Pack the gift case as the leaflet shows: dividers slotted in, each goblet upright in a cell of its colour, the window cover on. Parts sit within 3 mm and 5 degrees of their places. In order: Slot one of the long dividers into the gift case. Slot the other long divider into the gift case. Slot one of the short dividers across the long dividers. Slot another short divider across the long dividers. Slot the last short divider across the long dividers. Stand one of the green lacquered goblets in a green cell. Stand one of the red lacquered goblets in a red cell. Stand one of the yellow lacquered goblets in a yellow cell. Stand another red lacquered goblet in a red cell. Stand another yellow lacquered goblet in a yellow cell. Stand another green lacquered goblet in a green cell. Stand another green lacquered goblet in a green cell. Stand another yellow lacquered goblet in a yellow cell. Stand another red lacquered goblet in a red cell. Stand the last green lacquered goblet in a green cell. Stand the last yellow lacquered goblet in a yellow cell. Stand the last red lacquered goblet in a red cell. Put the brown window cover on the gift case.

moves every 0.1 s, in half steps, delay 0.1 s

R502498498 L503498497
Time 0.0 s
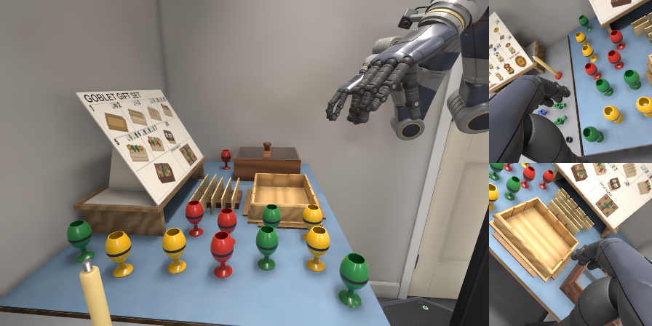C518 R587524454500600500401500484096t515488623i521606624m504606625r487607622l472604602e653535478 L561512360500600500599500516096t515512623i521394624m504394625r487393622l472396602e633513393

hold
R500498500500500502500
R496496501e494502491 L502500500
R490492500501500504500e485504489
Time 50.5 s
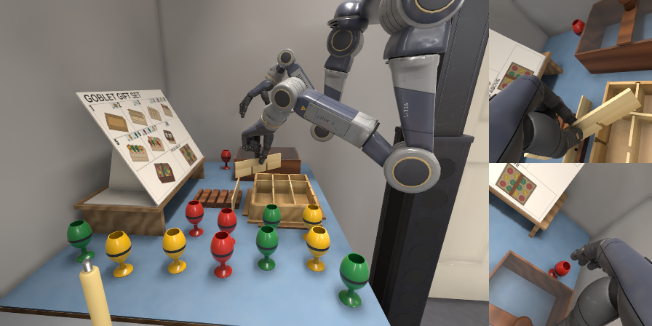C518 R513528503500600500400500510096t515488623i521606624m504606625r487607622l472604602e578539485 L512553432495600507553508416000t516462624i516447625m507457572r490460563l479461556e585540371

L540486494500536498500
L538486494500536500500
L538486494500536500500
L538486494500536498500
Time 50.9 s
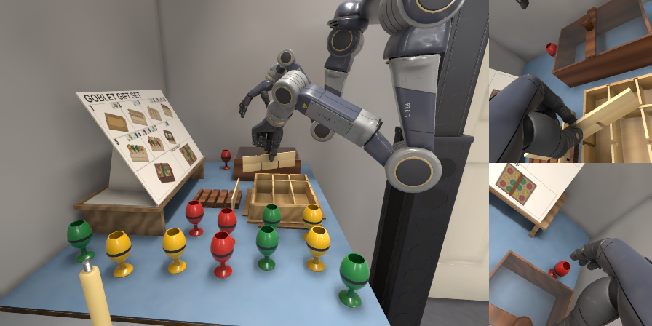C518 R513528503500600500400500510096t515488623i521606624m504606625r487607622l472604602e578539485 L520550431497600507529508405000t516462624i516447625m507457572r490460563l479461556e585540371

L538488494498534498500
L534494497498532500500
L530512497500526500500
L522532498500520498500
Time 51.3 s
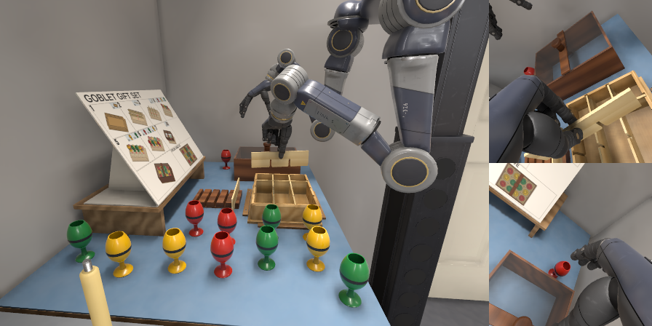C518 R513528503500600500400500510096t515488623i521606624m504606625r487607622l472604602e578539485 L528549431499600507504507400000t516462624i516447625m507457572r490460563l479461556e583540372

L514548497500512498500
L506552497
L504534498
hold
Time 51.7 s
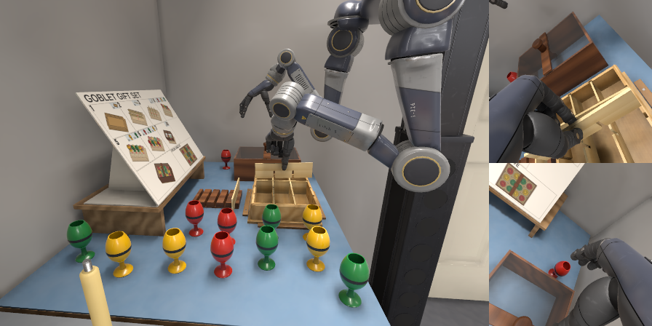C518 R513527503500600500400500510096t515488623i521606624m504606625r487607622l472604602e578539485 L530559430501600507497507400000t516462624i516447625m507457572r490460563l479461556e588539371

L502500500
hold
L502500500
L502506500501504506500
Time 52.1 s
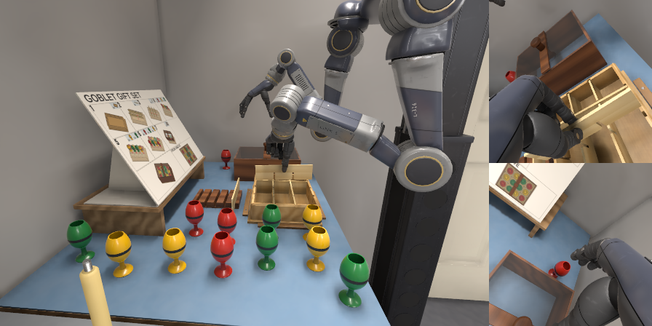C518 R513528503500600500400500510096t515488623i521606624m504606625r487607622l472604602e578539485 L530559430501600507497507400000t516462624i516447625m507457572r490460563l479461556e589539371

L504514502501506510500
L504518502501508510500
L504518502501508510500
L502518500
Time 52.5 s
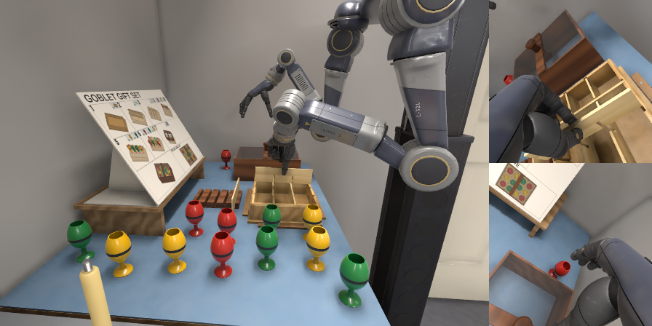C518 R513527503500600500400500510096t515488623i521606624m504606625r487607622l472604602e578539485 L530562431495600508492507401000t516462624i516447625m507457572r490460563l479461556e592538371

L502518500
L502512500
L504506498
L502506498499500494500
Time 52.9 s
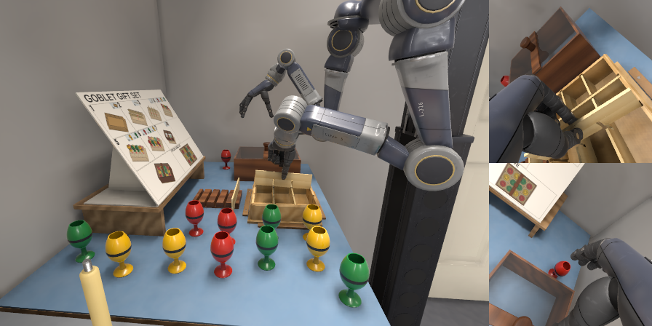C518 R513528503500600500400500510096t515488623i521606624m504606625r487607622l472604602e578539485 L530566431493599508490507401000t516462624i516447625m507457572r490460563l479461556e594538370

L498508500499500488500
L496506500
L498504498500500496500
L500500498
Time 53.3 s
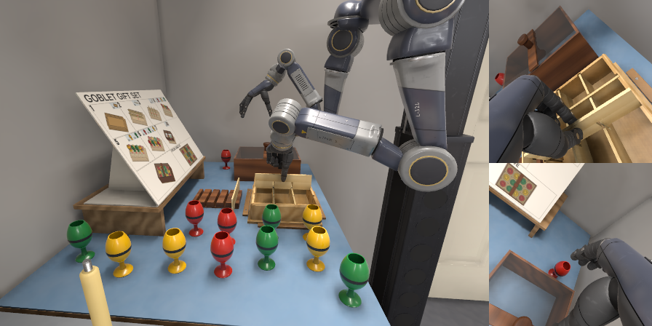C518 R513528503500600500400500510096t515488623i521606624m504606625r487607622l472604602e578539485 L530567431499600507491507401000t516462624i516447625m507457572r490460563l479461556e591539371

hold
hold
hold
L502506500502500500500
L502514500
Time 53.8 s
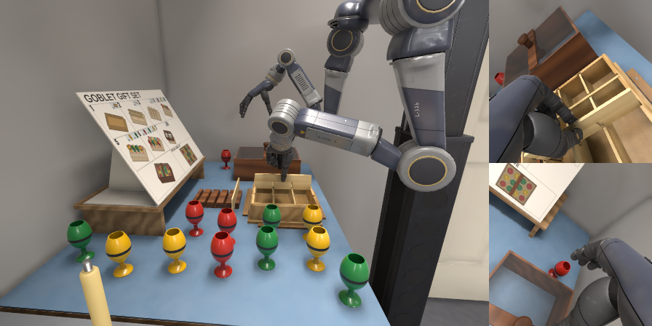C518 R513527503500600500400500510096t515488623i521606624m504606625r487607622l472604602e578539485 L530567431499600507491507401000t516462624i516447625m507457572r490460563l479461556e591539371

L502524498
L502532498500500502500
L502536498
L502534500
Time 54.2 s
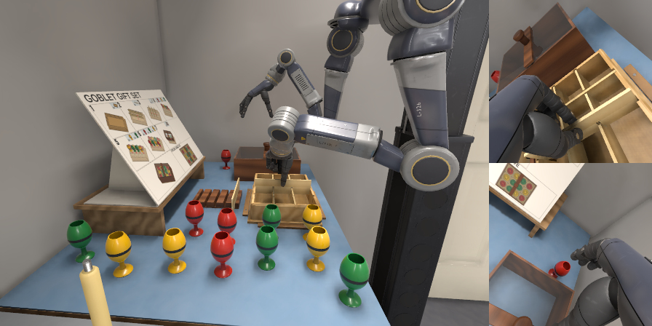C518 R513528503500600500400500510096t515488623i521606624m504606625r487607622l472604602e578539485 L530573431499600508491508401000t516462624i516447625m507457572r490460563l479461556e592538371

L502526500
L502516500
hold
hold
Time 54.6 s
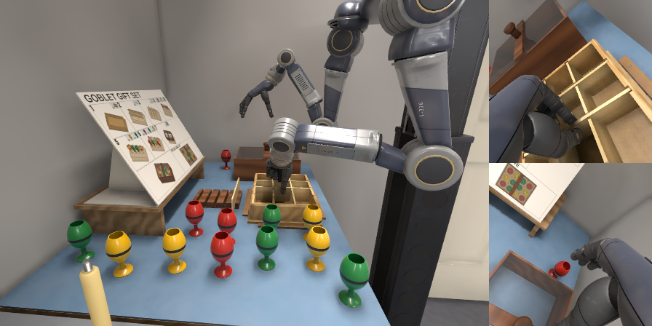C518 R513528503500600500400500510096t515488623i521606624m504606625r487607622l472604602e578539485 L530578431499600508491508401000t516462624i516447625m507457572r490460563l479461556e593538371

L502500498t501495498i501505498
L502498498t500498499i500502499
Lt500501500i500499500
L502492500t500502500i500498500
